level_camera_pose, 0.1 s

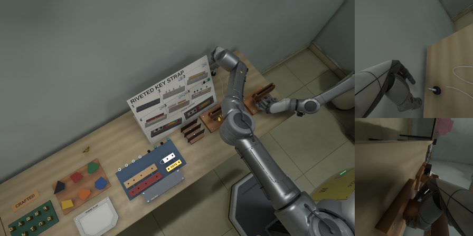R 441 1091 524, -46 48 74, -84 2 -54, 29, tips 13 20 134, 15 81 135, 7 49 68, -11 47 60. L 194 1033 711, -33 94 9, -29 -1 -96, 25, tips 14 -22 134, 17 -79 135, 7 -47 81, -11 -44 71. Base. Camera 1135, 0 93 36, 100 0 0
R610773381454548574416502446029t500500500i500500500m500500500r500500500 L548758428467594509471499404025t500500500i500500500m500500500r500500500 B500500500

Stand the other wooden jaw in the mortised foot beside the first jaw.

Lt500501500m499500500
